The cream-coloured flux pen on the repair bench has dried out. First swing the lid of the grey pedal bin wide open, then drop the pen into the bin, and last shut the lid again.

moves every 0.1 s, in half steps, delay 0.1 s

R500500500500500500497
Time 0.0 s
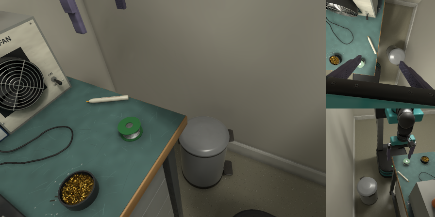C546 R460546367500600500549500587128e478481350

R504504501
R512512504499504503494
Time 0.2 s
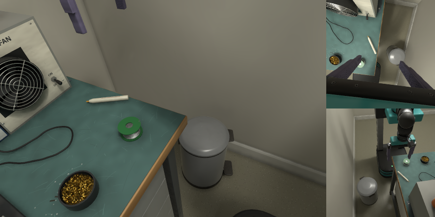C546 R461546367500600500549500587128e478481350

R526528508497508505500
R542546513494512508500
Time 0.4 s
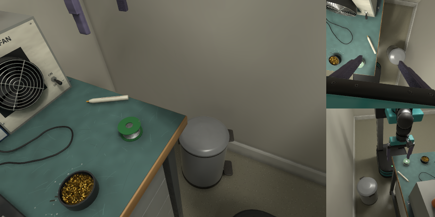C546 R464550369498600499553502585122e481484351

R556562517493516511500
R567572522491520511495
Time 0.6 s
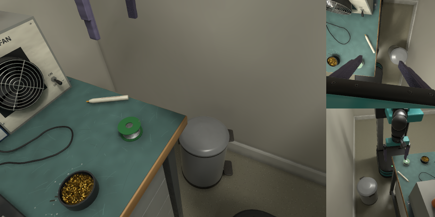C546 R469555370494600497557506582122e489490354

R571576522492522513500
R572578524492522513497
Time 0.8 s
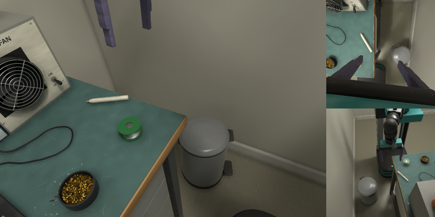C546 R477563373489599494563512577117e499497357

R573578524494520513500
R573578524493520511497
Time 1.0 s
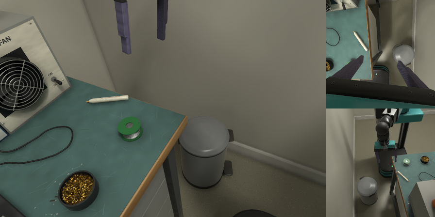C546 R484572375483598492568517572114e509505359

R573578522491522511500
R572578524492522513500
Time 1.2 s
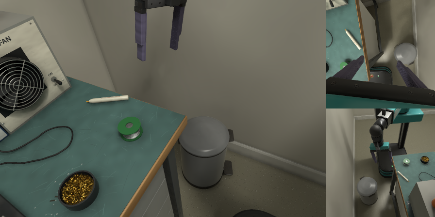C546 R492580377478597490572523565111e519512362

R572578524492522513500
R572576524493524511495
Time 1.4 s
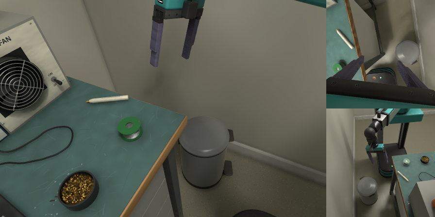C546 R500589380472595489576529558111e529520365

R572576524493524511500
R573578524493522511497
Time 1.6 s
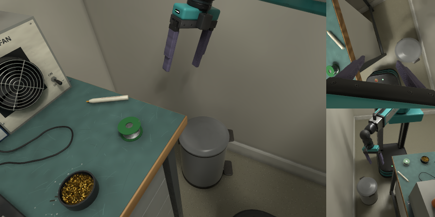C546 R510599383465593489580535548103e538528367

R574578526491522511500
R572578526491522511497
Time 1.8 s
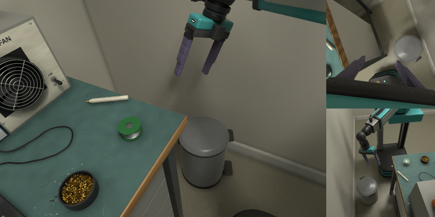C546 R516606385461592489581539543103e548536369

R572578526493524511500
R572578524493524511500
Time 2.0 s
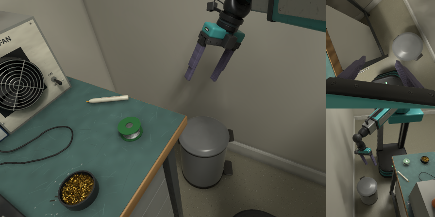C546 R525616389455589490583546532100e557545371

R572576524493522511500
R572578526493522511500
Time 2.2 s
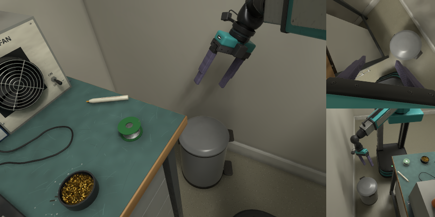C546 R533624392450586492583550524100e566553373

R574578526492524513500
R574578526492524513500
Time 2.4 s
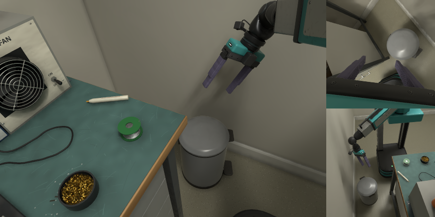C546 R541633394445583494582556514100e576563375

R572576526493524511500
R572576526493524511500
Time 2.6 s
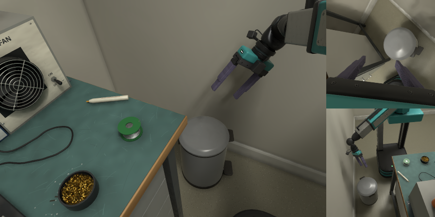C546 R548641397440580496580560506100e585572377

R568572526493522511500
R560564522494520508500
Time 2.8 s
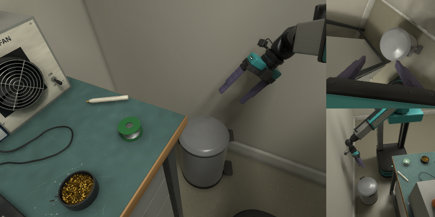C546 R556649400437577499577563498100e594581379

R546548516496516506500
R529532511497510503500
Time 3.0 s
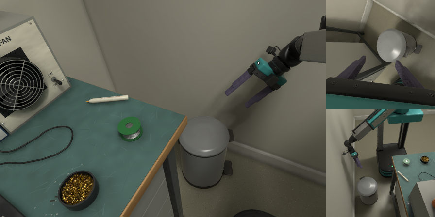C546 R559653401435576501576565493100e600587379

R515516506
R507506502500502500500
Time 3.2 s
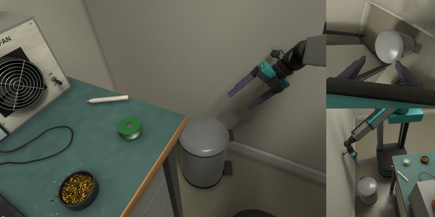C546 R561655402435576502575565492100e602589380

hold
hold
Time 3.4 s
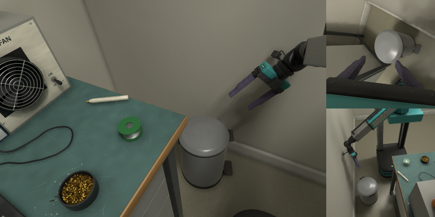C546 R561655402435576502575565491100e602589379

hold
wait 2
R500506500e498506501
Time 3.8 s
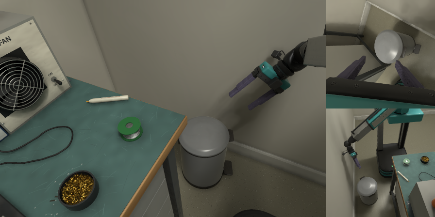C546 R561655402435576502575565491100e602589379

R500518500e498518501
R498530501e498530501
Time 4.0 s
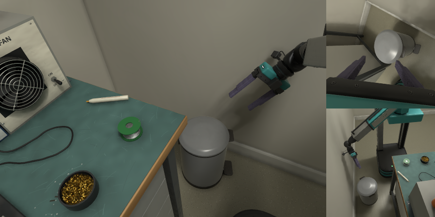C546 R561657402435576502575565491100e602591379

R498540501e498540501
R500550500e501548502
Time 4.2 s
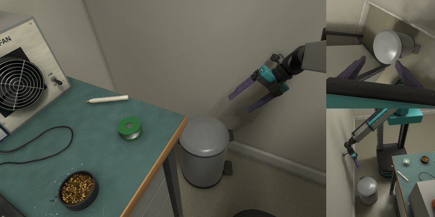C546 R561661402435576502575565491100e602595379

R500552500e502552499
R500544500e500544500
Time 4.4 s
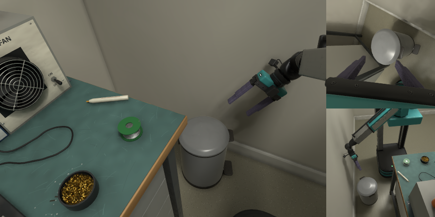C546 R561667402435576502575565491100e602601380

R500540500e500540500
R500544500e500544500
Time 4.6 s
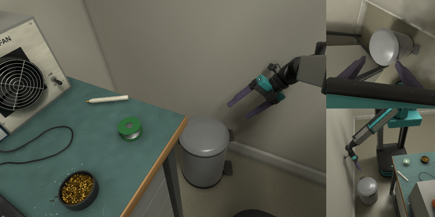C546 R561671402435576502575565491100e602605380

R500544500e500544500
R500542500e500542500
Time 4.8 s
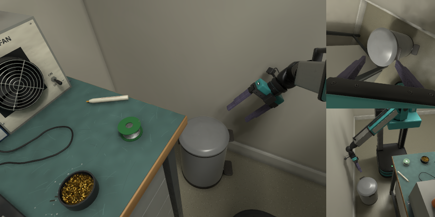C546 R561676402435576502575565491100e602610380

R500542500e500542500
R500542500e500542500
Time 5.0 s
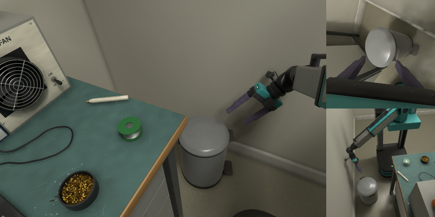C546 R561681402435576502575565491100e602615379

R500542500e500542500
R500542500e500542500
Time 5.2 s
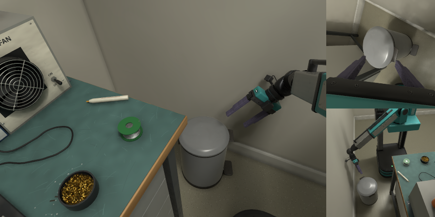C546 R561685402435576502575565491100e602619379

R500542500e500542500
R500542500e501540502
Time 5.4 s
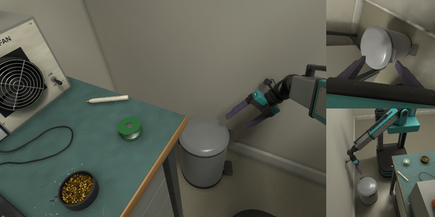C546 R561690402435576502575565491100e602624379

R500540500e500540500
R500538500e500538500
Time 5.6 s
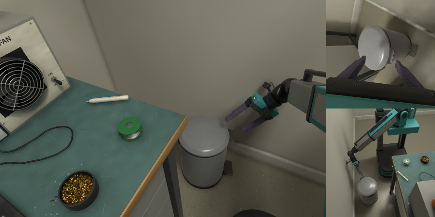C546 R561695402435576502575565491100e602628380

R500530500e500532500
R500520500e497522499
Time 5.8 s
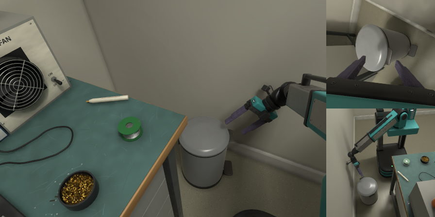C546 R561698402435576502575565491100e602632379

hold
hold
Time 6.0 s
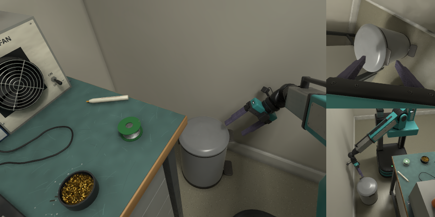C546 R561699402435576502575565491100e602633379

hold
hold
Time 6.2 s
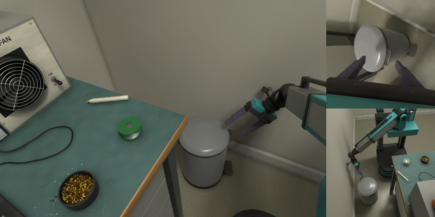C546 R561699402435576502575565491100e602633379

hold
R496512499499500498503
R488522502
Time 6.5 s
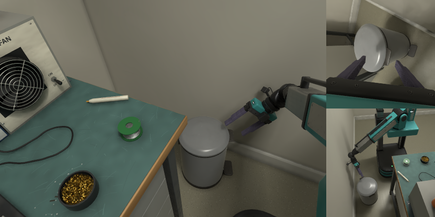C546 R561699402435576502575565491100e602634379

R476536504
R466544505499500498500
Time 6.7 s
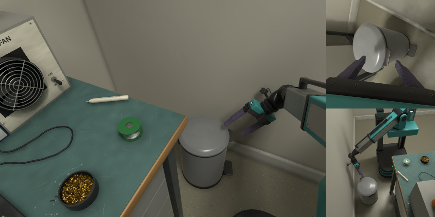C546 R560702402435576502576565491103e600637380

R460540505
R460524505499498498500
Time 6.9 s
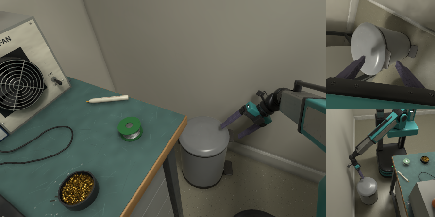C546 R555707403436577502576564491103e596640381

R468500505
R477478501499500498500
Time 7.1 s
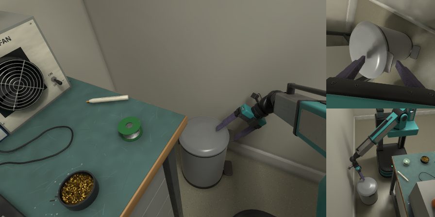C546 R551709403436577501577564492103e592641382

R484452501501502497500
R486428503501502497500
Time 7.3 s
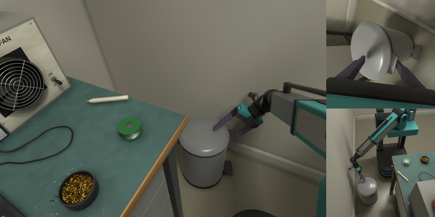C546 R550706403437578501577563491104e590636381

R480408503501502497500
R472398503501502497500
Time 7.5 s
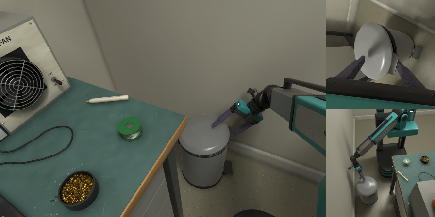C546 R548697404438579502578562491104e588627380

R461396503501502497500
R451398504501502497500
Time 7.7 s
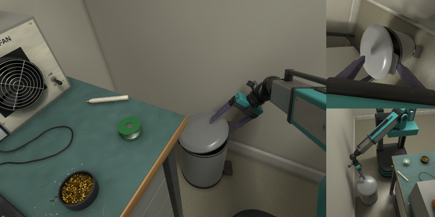C546 R545686404440580503579560491104e584617379

R439406508503502497500
R429414509503502495500
